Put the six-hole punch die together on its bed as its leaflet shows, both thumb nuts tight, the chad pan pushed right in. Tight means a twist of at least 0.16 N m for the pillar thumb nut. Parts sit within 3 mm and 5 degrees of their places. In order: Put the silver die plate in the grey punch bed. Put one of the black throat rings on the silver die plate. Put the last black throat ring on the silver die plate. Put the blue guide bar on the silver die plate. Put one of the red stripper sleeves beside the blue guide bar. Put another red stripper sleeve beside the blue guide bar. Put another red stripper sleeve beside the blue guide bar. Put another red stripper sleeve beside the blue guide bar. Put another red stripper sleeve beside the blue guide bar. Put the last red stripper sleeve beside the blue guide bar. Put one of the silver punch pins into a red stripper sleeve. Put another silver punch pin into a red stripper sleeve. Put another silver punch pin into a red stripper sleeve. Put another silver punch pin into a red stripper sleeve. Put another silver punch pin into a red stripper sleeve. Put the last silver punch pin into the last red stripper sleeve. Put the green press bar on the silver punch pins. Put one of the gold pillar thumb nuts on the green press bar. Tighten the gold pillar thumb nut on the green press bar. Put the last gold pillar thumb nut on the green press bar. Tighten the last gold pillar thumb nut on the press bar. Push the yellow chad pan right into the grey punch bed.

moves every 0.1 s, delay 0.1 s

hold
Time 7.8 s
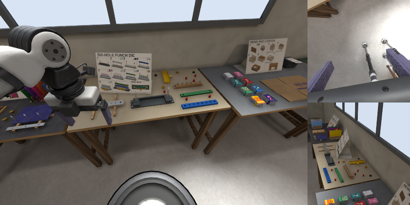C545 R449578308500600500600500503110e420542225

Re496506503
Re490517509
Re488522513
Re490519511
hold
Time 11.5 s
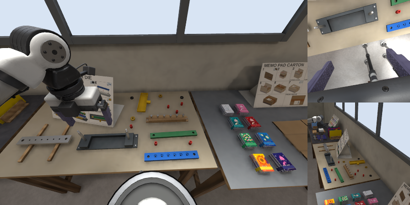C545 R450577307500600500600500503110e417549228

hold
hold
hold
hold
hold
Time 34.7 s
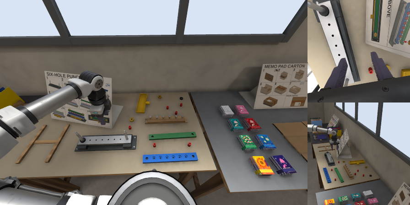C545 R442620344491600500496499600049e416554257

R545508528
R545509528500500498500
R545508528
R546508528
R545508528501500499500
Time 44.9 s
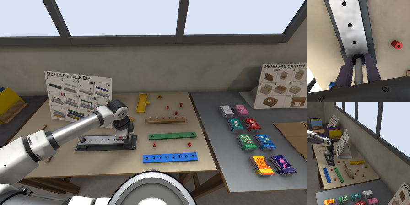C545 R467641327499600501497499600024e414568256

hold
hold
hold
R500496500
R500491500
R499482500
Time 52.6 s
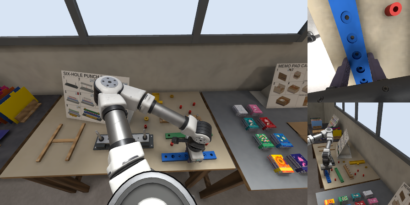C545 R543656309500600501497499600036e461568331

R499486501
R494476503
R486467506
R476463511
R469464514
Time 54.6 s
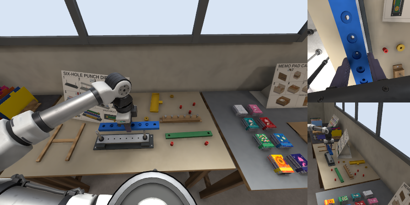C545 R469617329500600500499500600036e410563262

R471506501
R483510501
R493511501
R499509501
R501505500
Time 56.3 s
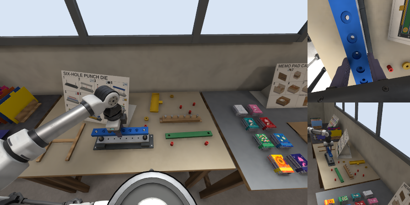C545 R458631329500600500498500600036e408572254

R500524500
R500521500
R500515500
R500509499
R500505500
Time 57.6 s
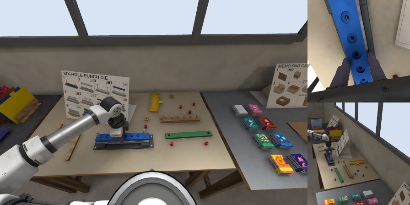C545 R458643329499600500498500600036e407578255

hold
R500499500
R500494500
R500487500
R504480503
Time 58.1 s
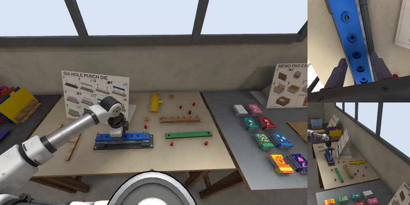C545 R458642329500600500498500600050e407577255

R510478509500500500490
R523486520
R534495529
R540500534
R540502534e515503556
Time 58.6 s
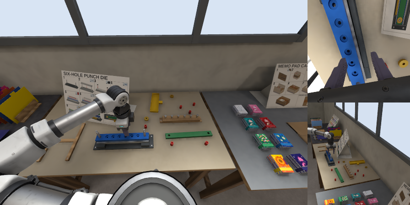C545 R467634337500600500498500600050e410573268

R535509529
R529517524
R521521518
R515520512
R508515506
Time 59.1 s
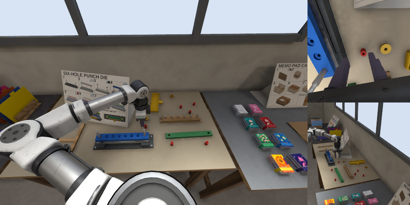C545 R485640351500600500498500600040e417576291

R503510503
R501505501
R500502500
hold
hold
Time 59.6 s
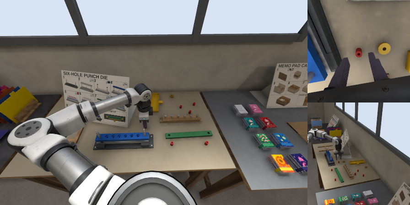C545 R487645353500600500498500600040e419578294

R500506500
R500512500
R500517501
R500518500
R500515500
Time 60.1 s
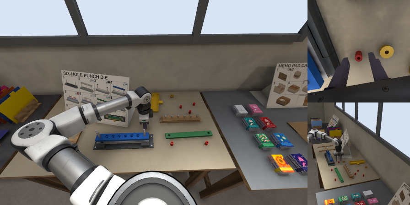C545 R487650353500600500498500600040e419580294

R500510500
hold
hold
R500500500501500500460
hold
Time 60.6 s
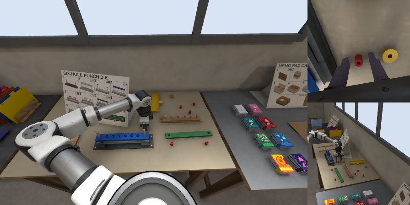C545 R487654353500600501498499600040e419582294

hold
hold
hold
hold
hold
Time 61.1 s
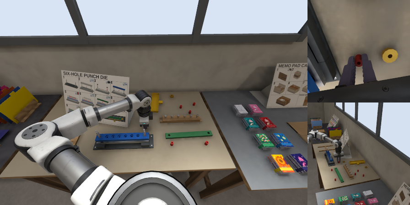C545 R487654353500600501498499600014e419582294

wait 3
R500493500
R498485499
R488477494
R475473487
R465472482e484486461
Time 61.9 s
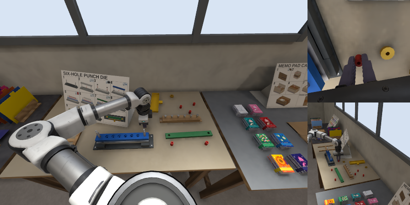C545 R485648352500600501498499600014e418579292

R459473479e485489456
R457475478e486489452
R456477478e490488453
R455479477e493490453
R455481477499500500500e495493453
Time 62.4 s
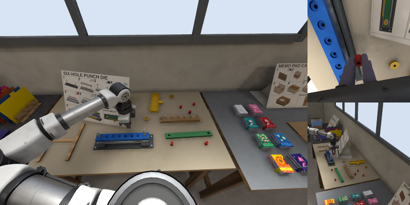C545 R464634341500600501498499600014e410573268

R455483478e498495457
R458486479e500497461
R466497483
R476509488
R488516494
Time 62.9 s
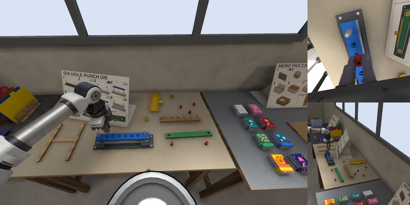C545 R441627330500600501498499600014e408571246

R496518498
R500514500
R501509500
R500506500
R500505500
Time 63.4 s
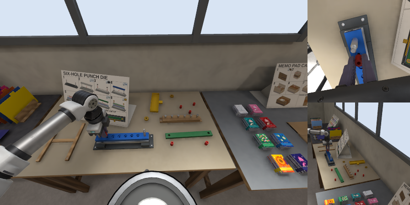C545 R438634329500600500498500600014e408575243

R500504500
R500503500
R500502500
hold
hold
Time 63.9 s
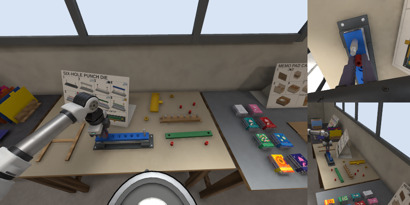C545 R438636329500600500498500600014e408576243

hold
R501501500
hold
R500501500
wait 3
R500501500
R500502500
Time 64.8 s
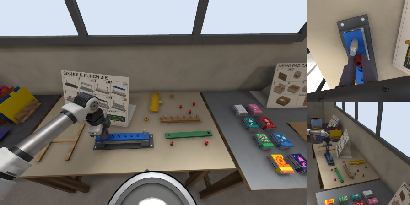C545 R438636329500600500498500600014e408576244

R500503500
R500503500
R500504500
R500504500
R500503500
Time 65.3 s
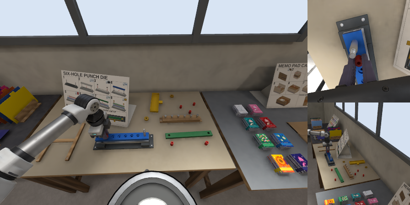C545 R438638329500600500498500600014e408576244

hold
hold
R500501500500500500516
hold
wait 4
R500496500
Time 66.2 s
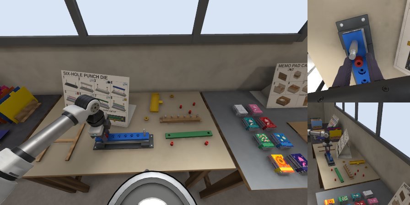C545 R438639329500600500498500600030e408577244

R500490500
R503482500500502500500
R509474499500504500500
R520474499500509500510
R532481499500514500500
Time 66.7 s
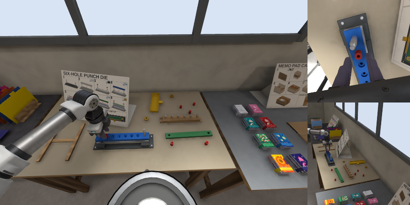C545 R440631329500600501501499600030e408573244

R539488499500517500500
R541490499500518500500
R542490499500519500500
R542490498500519500500
R541491498500518500500
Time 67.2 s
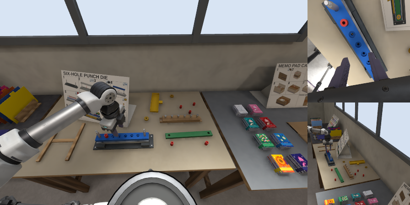C545 R460624328499600501531499595040e408569253

R541491499499518500500
R541493499499518500500
R542495499500518499500
R541498499500518499500
R541501498500519499500
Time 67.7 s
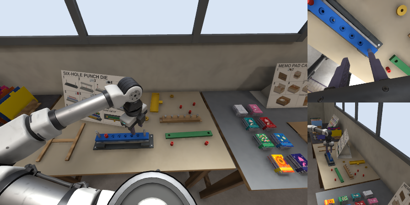C545 R482620327499600501561500580040e411565271

R542508498500519500500
R542517499500518500500
R541525499500518500500
R541530499500518499500
R540531498500518499500
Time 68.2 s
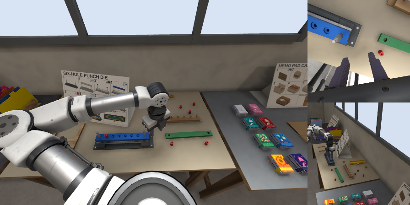C545 R504626326499600501584500555040e420566293

R538529499500516500500
R531526499500513500500
R523522499500510499500
R514518499500507499500
R507513500
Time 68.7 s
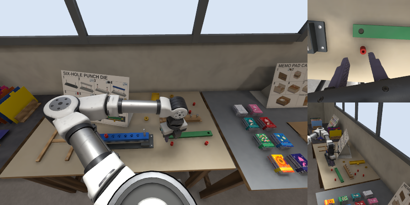C545 R522641325500600500595500530040e433573312

R503507500
hold
R500500500
hold
hold
R499506500e500506500
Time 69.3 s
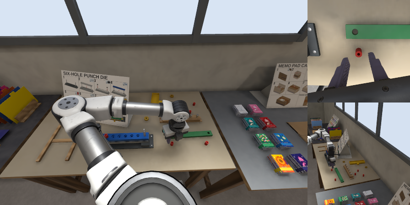C545 R524645325500600500596500528040e435575314

R499512500501500500500e499509500
R500517500e500510501
R501519500
R500515500
R500510500
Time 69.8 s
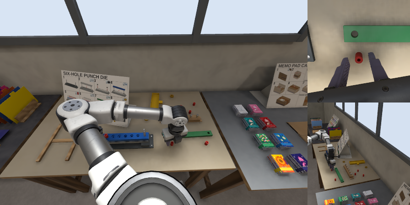C545 R524652325500600501596500528040e435579315

hold
hold
hold
R500500500500501500460
hold
hold
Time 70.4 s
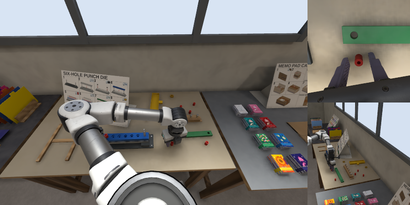C545 R524654325500600501596500527040e435581315

hold
hold
hold
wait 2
R500493500
R498485500500499500500
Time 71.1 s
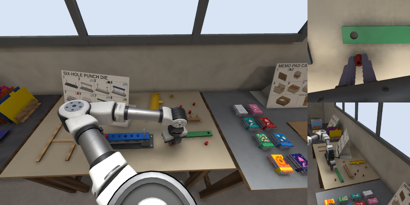C545 R524654325500600501596500527014e435581315

R489474501500495500500
R479466501500490500500
R470462501500485500500
R465462501500483501500e474481463
R462462502499482501500e474483459
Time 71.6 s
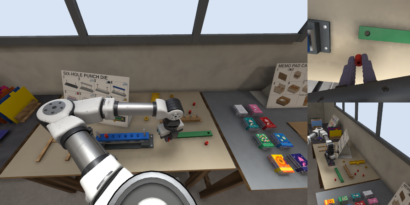C545 R516640326500600502592499539014e428572306

R462462502499481500500e477484457
R461462502500481500500
R461466502500481500500
R461479502500481500500
R462493502499481501500
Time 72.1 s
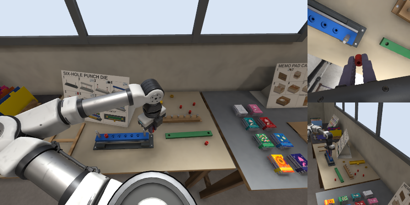C545 R496620327500600502573499568014e416564284

R462502502499481501500
R462506501500481500500
R461507501501481500500
R461509502500482500500
R462510502500482500500
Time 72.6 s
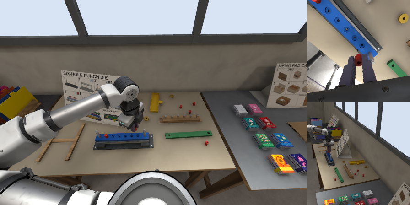C545 R475620327500600501546499589014e410565264

R462510502500481501500
R462510501500481501500
R463510502500482500500
R467512501500484500500
R472515501500486501500
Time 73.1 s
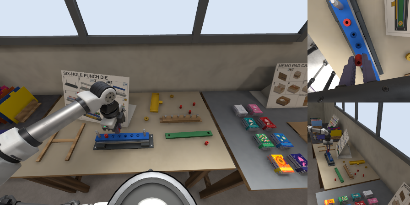C545 R455625329500600501513500599014e408568251

R482518501500491501500
R492518501500496500500
R497514500
R499509500
R500505500
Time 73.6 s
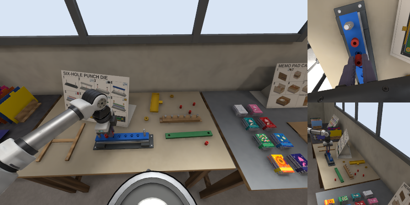C545 R446633329499600500499500600014e408572247

R501504500
R501504500
R500504500
R500502500
hold
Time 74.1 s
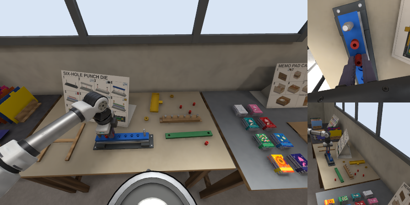C545 R446636329499600500499500600014e408573247

hold
hold
hold
R501501500
R501502500
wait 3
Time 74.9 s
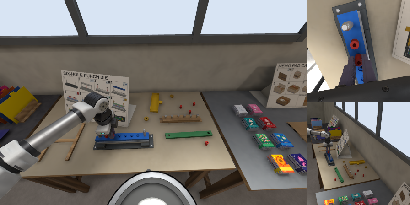C545 R446637329499600500499500600014e408574248

hold
R499501500
R499503500
R500504500
R500504500
R500504499
hold
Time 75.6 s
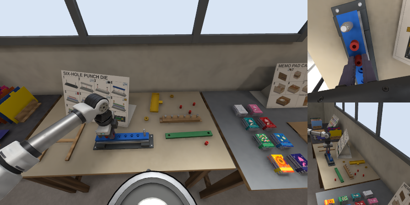C545 R446638329499600500499500600014e408574248

R500501500
hold
hold
R500501500500500500516
hold
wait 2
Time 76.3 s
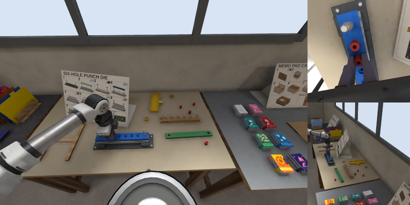C545 R446639329499600500499500600022e408575247

hold
hold
R500496500
R500490500
R503483502
R508477505
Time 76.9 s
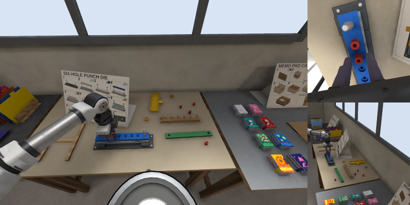C545 R446636329499600500499500600030e408574247

R519480512500500500510
R532492521
R541502527
R544505529
R544505528
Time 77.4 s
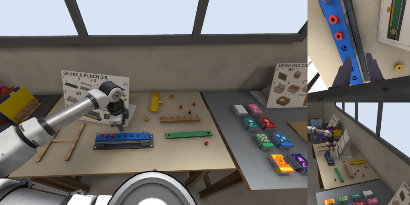C545 R461630338499600500499500600034e409569262

R544505528
R545506529e517506553
R545506529
R544506529
R544505528
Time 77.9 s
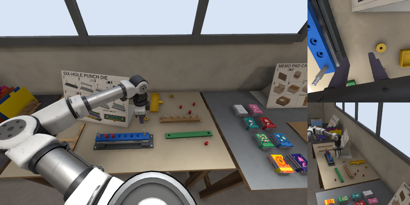C545 R486634353499600500499500600040e418571290

R544506528
R544506529
R544506529
R544505529
R544505529
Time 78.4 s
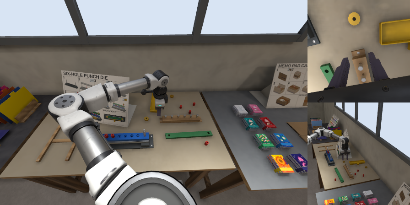C545 R509637368499600500499500600040e435572314

R544506529
R544506528
R544505528
R543505528
R540505526
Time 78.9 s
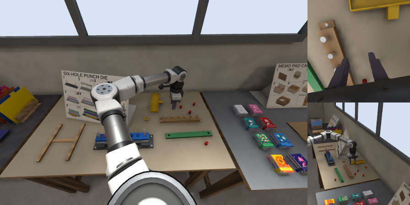C545 R533639383499600500499500600040e457575330

R533506522
R526507517
R517509512
R509509506
R502507503
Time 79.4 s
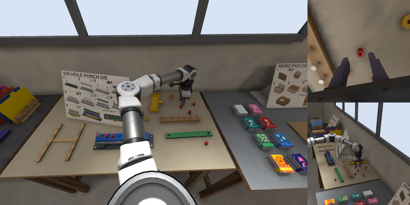C545 R548643392500600500499500600040e476578337

R500503501
hold
hold
hold
R500505500
R500511500500500499500
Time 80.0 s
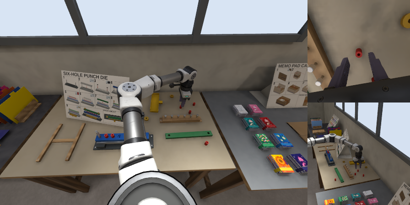C545 R548644393500600501499499600040e477579338

R500517500
R500518500
R501515500
R501510500
R500505500
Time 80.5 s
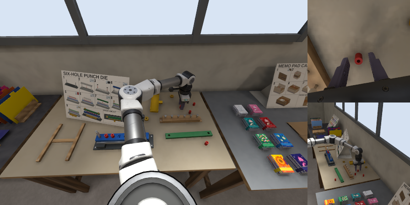C545 R548652393501600501499499600040e477583338

hold
hold
R500500500500499500460
hold
hold
hold
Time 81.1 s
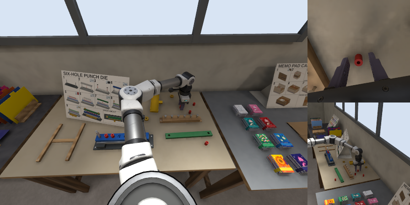C545 R548653393501600501498499600040e477583338

hold
hold
hold
hold
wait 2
R500493500
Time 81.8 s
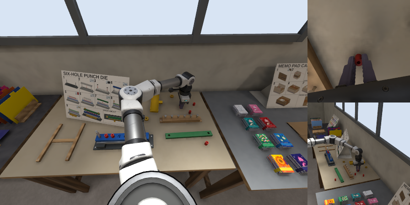C545 R548653393501600501498499600014e477583338

R498485498
R486479490
R473478481
R462480475
R458483471
